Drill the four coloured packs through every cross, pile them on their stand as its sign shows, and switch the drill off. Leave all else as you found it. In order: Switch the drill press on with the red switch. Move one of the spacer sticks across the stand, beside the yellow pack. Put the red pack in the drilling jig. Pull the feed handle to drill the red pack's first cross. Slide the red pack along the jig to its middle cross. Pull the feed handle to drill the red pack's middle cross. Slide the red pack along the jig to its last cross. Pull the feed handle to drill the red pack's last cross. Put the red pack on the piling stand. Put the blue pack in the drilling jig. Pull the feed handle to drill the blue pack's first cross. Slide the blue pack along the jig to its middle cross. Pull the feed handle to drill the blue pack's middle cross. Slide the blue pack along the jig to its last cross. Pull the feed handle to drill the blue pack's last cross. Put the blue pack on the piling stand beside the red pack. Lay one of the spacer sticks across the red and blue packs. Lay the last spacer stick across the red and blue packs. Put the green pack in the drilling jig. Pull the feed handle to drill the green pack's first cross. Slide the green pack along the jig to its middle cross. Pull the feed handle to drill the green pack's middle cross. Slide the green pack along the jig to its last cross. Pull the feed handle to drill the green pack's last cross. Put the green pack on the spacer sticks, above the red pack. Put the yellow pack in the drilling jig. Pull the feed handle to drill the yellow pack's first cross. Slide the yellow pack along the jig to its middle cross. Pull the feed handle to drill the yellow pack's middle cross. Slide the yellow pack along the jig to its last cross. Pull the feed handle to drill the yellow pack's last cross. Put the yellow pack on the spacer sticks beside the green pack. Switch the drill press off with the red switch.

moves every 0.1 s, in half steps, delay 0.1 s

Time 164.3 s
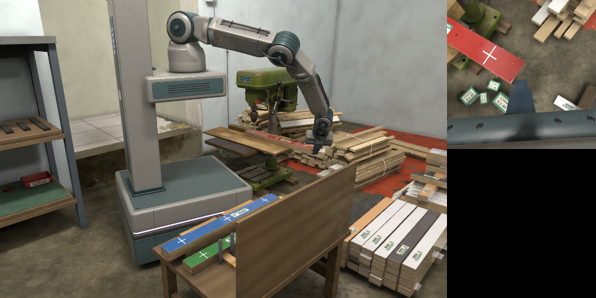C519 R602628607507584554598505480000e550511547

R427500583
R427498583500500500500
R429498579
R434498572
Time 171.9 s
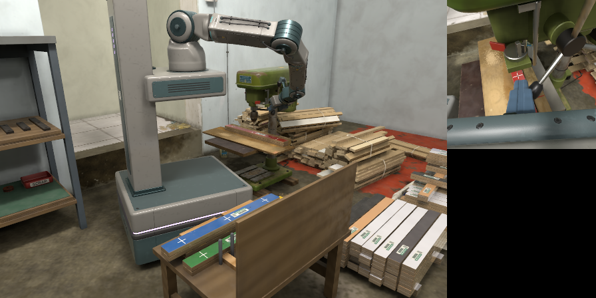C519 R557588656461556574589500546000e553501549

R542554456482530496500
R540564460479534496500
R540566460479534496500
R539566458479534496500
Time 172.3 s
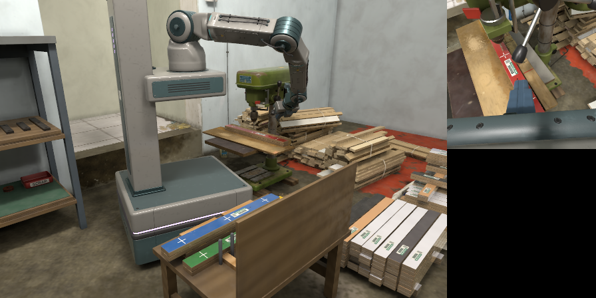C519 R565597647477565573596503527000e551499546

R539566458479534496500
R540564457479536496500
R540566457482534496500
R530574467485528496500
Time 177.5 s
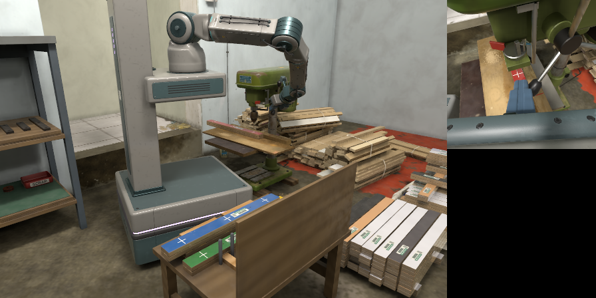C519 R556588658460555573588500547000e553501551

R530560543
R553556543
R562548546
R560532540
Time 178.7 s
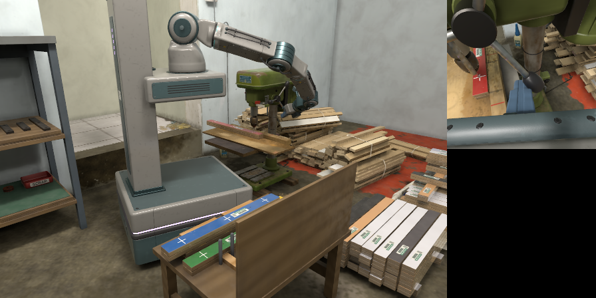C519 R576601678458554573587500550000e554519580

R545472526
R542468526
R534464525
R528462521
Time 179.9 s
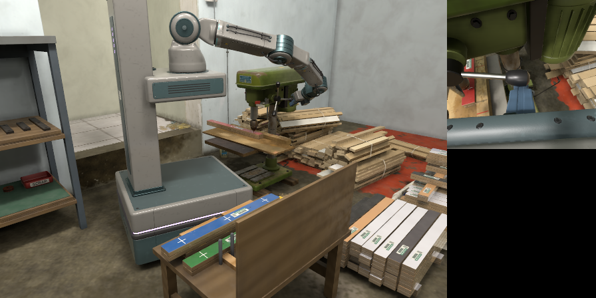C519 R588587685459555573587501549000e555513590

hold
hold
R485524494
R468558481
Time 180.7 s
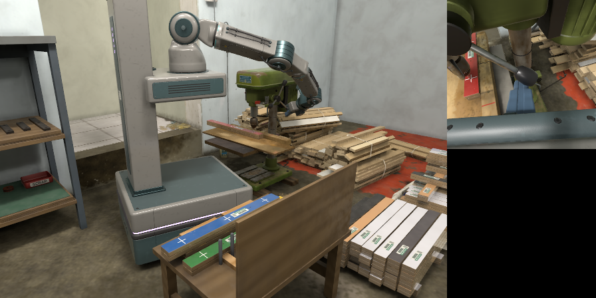C519 R579601679460555573588500548000e554519582

R402476443
R412456443
R437446453
R458444461
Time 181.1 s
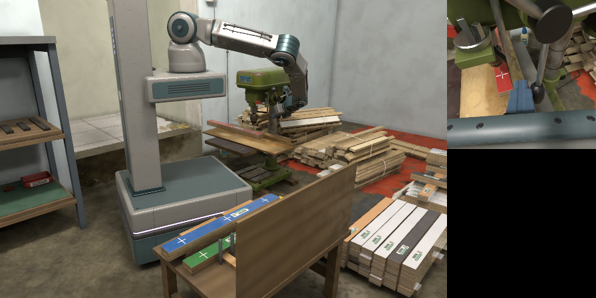C519 R560599667460555573588500548000e554511562

R487444460
R503446450
R501464442493502498500
R471488442484500495500
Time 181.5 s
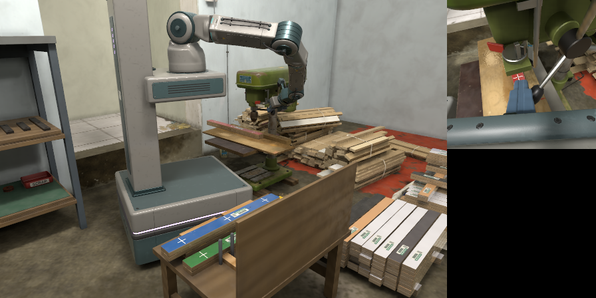C519 R555588658459555573587500548000e553501552

R441510442471500492500
R418524441466500491500
R407528443461500492500
R407528443460500490500
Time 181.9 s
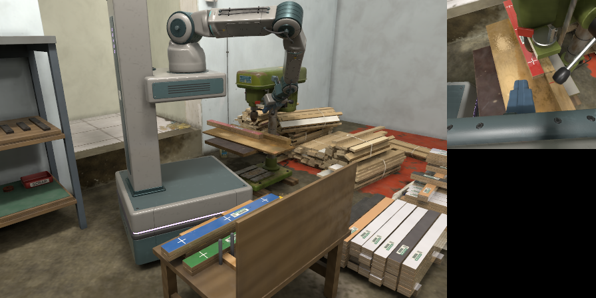C519 R545589646463569563588504547000e553485550

R405528457460500487500
R401528475464498485500
R404526509468494481500
R410524540474490479500
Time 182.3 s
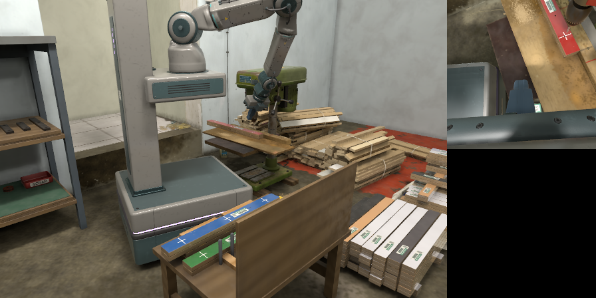C519 R525595637470586542589509545000e555468573

R420520570484486479500
R429516586490486480500
R434514595493486480500e419492679
R436512598493486480500e401492665
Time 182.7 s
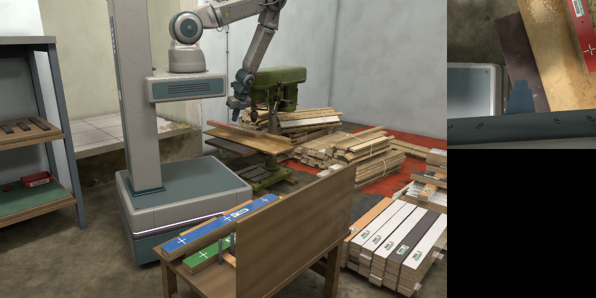C519 R507600652482594527585502552000e542462624

R437512595496486481500e383492651
R437514595496486481500e364492638
R441514597494486482500e350492623
R445514599491486482500e338494607
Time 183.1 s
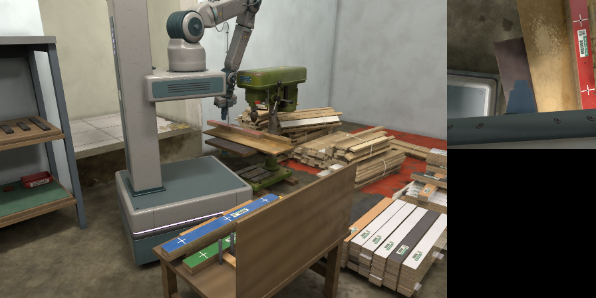C519 R496602669491597523580494559000e523461647

R460518603491488482500e333504591
R475524606488490484500
R504528605486494488500
R527530602484496492500
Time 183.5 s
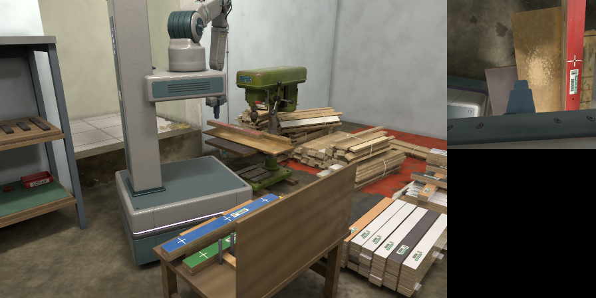C519 R487606690501599515574489566000e490462666

R551532591482500496500
R564532582482502499500
R567528569483504500500
R558524557486504501500
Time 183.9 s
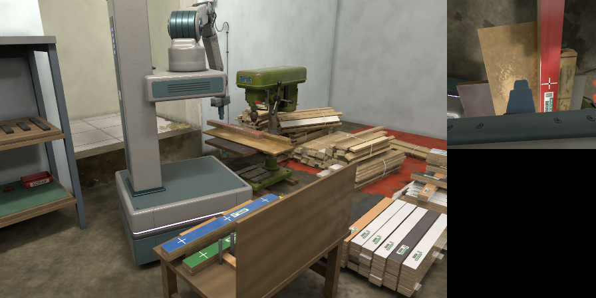C519 R496613710504600503573495568000e474476673

R535514534
R514506512
hold
hold
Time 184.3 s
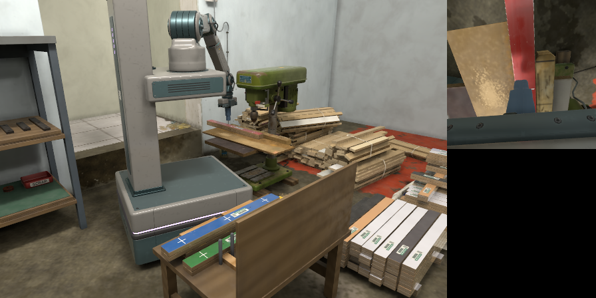C519 R504616717503600496574500567000e476487674

hold
hold
hold
hold
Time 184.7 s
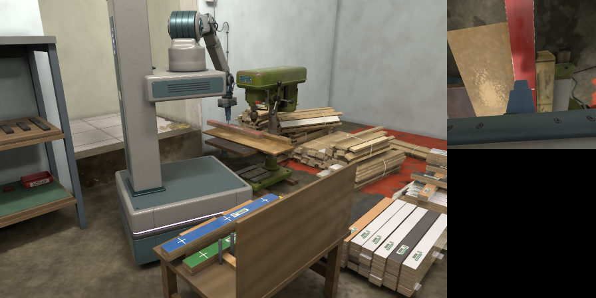C519 R504616717504600496574500567000e476487674

hold
hold
hold
hold
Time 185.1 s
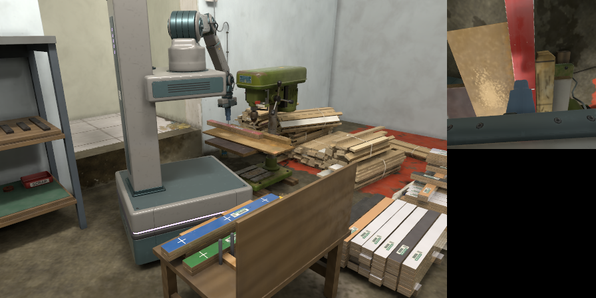C519 R504616717504600496574500567000e476487674

R500500500500500500540
R500500500500500500540
R500500500500500500540
R500498500500500500522
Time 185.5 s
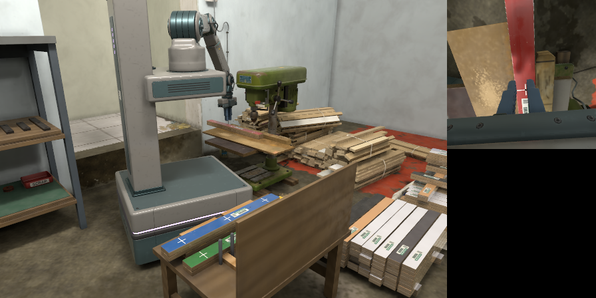C519 R504616717504600496574500567040e476487674

hold
hold
R506512498
R515538494500502500500
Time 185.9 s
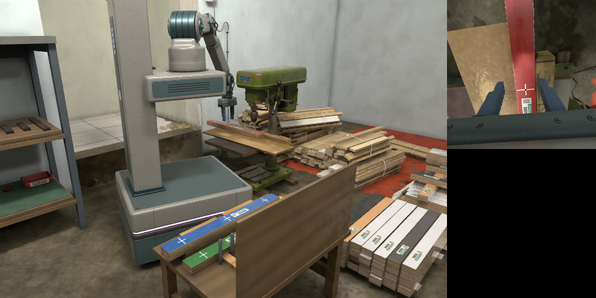C519 R504616717504600496574500567053e476487674

R520554490e510556500
R512544493e507546500
R500524497
R492508493
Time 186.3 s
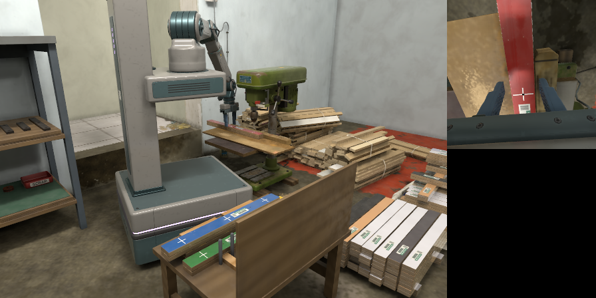C519 R507625716503600496575500566053e478495674

R484502485
R477500480
R478504481
R487512490
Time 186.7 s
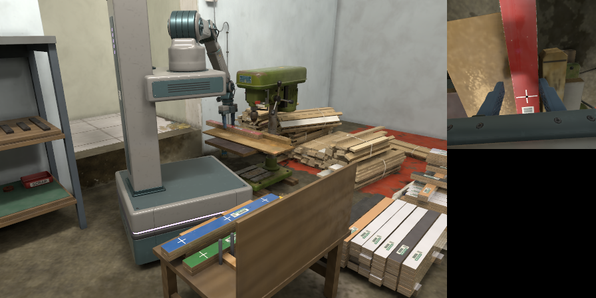C519 R504626714504600497575499566053e477494674

R498518497
R499520498
R500516500
R500510500
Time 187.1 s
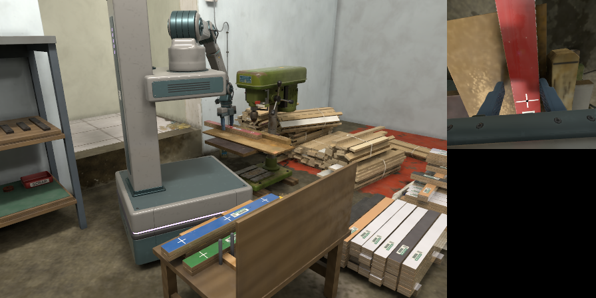C519 R503629712504600496575500566053e476496674

hold
hold
hold
hold
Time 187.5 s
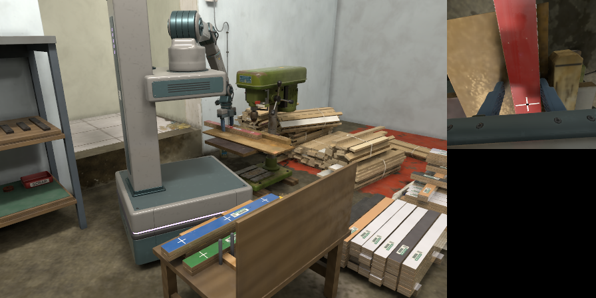C519 R503630712504600496575500566053e477498674

hold
hold
hold
hold
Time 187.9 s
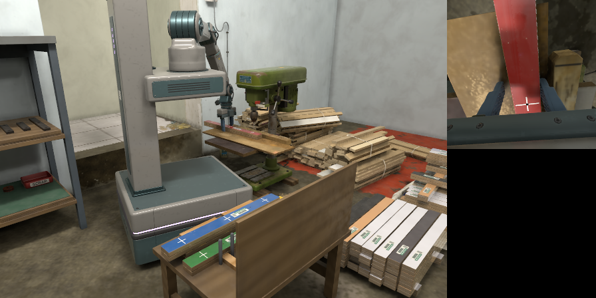C519 R503630712504600496575500566053e477498674

hold
hold
R500500500500500500460
R500500500500500500460
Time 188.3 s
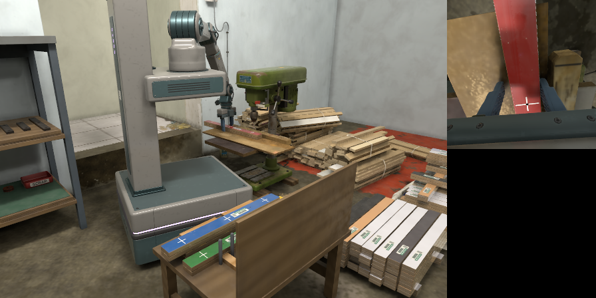C519 R503630712504600496575500566053e477497674

R500500500500500500460
R500500500500500500490
R496498495500500500490
R473486470500500500490
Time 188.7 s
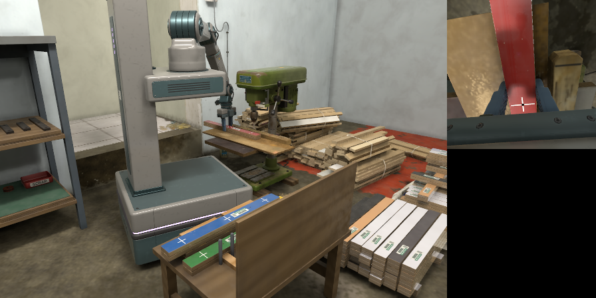C519 R503630712503600496575500566040e477498674

R448474441
R440466417
R448466401
R464468392
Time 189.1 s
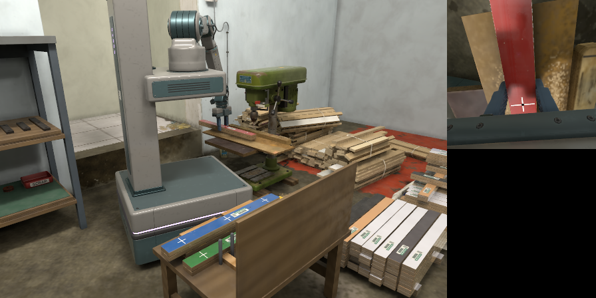C519 R494626702503600497575500567040e474487674

R474472389
R482480396
R487484412
R493488448
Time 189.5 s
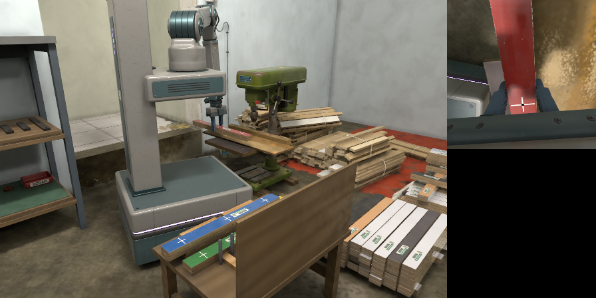C519 R488621680503600497575500567040e479475672

R497494480
hold
hold
hold
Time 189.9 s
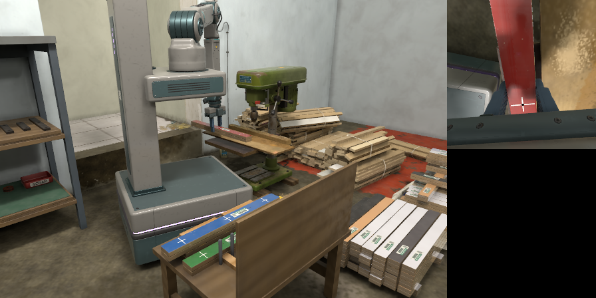C519 R487620673503600496575500566040e482474672

hold
hold
hold
hold
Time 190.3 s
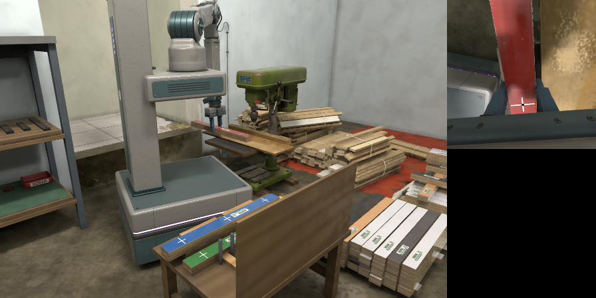C519 R487620673503600496575500566040e482474672

hold
hold
hold
hold
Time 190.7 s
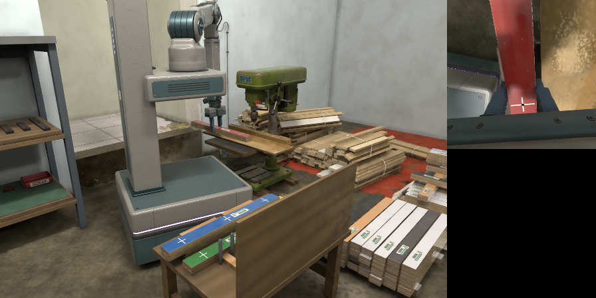C519 R487620673503600496575500566040e482474672

hold
hold
R526494468500504500500
R552490436500508500500
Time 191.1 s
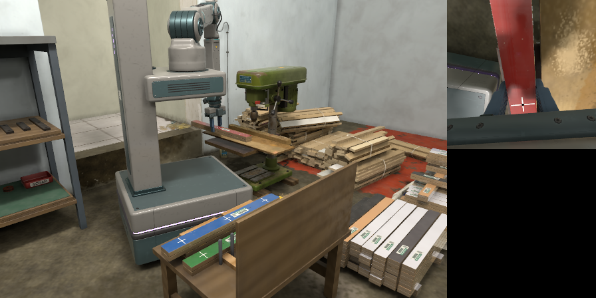C519 R487620673503600496575500566040e484473671

R569486415500510500500
R571486414499510498500e609490455
R573488410497510500500e610492447
R573488410498512501500e604494442
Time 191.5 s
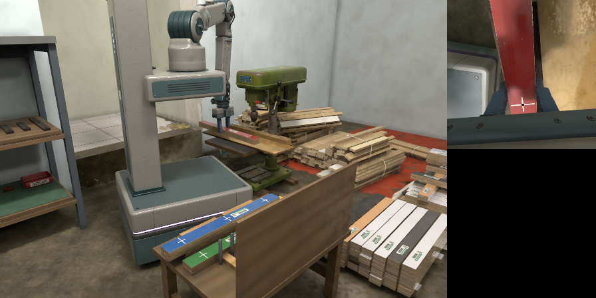C519 R499618659503600496578500562040e501472665

R573486410500512500500
R571486409499512498500
R567486407497512500500
R565486406499514498500
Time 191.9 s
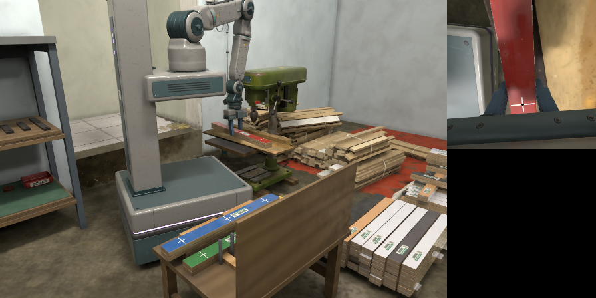C519 R514616640503600496583500555040e522470652

R559488403500516500500
R553490397500516500500
R546490395499518498500e571498394
R539490393499520498500e562494393
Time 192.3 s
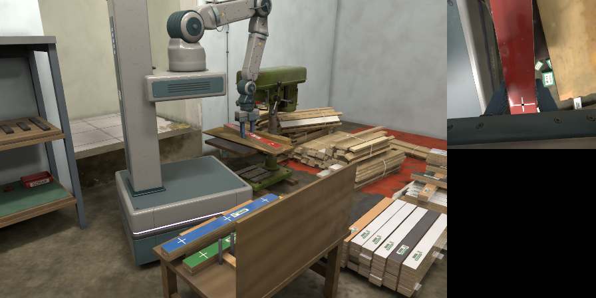C519 R528613618502600496589500545040e542469628

R533490390498522501500
R526492388498522501500
R517492387499524498500
R512494386499526498500
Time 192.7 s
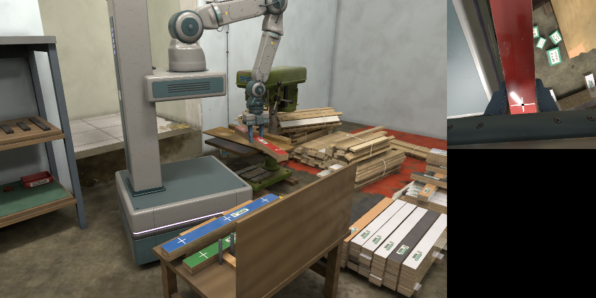C519 R534612598501600495594500533040e550468610

R506494385500526500500
R501494384498528501500
R492494386497528500500
R487496387497528500500e496498368
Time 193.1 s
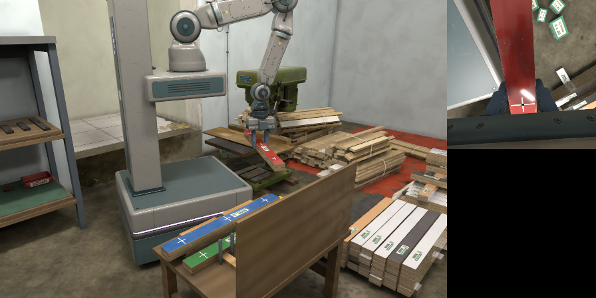C519 R535611574501600495599500515040e555468585

R486496385500530500500e485496361
R488496384500530500500
R486496385500528500500
R487496387499528498500
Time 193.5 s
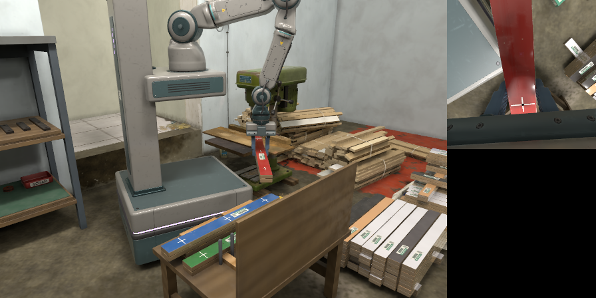C519 R532611551499600495600500494040e552467558

R486496385497530500500
R487496387498530501500
R487496387498528501500
R486496385499528498500
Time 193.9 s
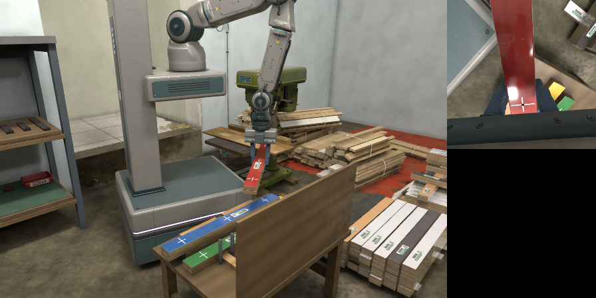C519 R530611527498600495596500473040e543465534

R486496388499530498500
R486496385500530500500
R489496386498528501500
R492498386497528500500
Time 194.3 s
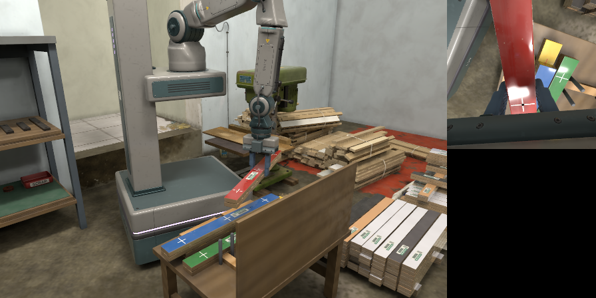C519 R527610504498600496588500453040e528465515

R500500387497526500500
R507502387498524497500
R519506388498520497500
R526508388495518496500e469544468
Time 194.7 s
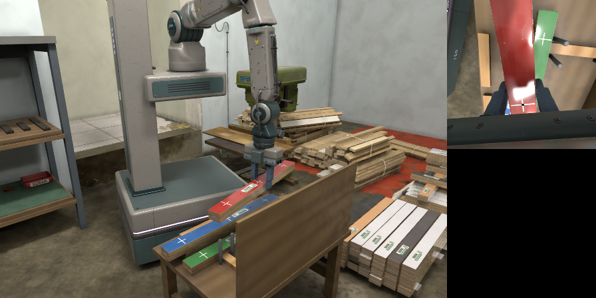C519 R526611480497600495578499438040e514468503

R537510392495516496500e480550477
R545512396494512495500e488560481
R549512398494510495500e492566486
R545516406494510495500e496572491
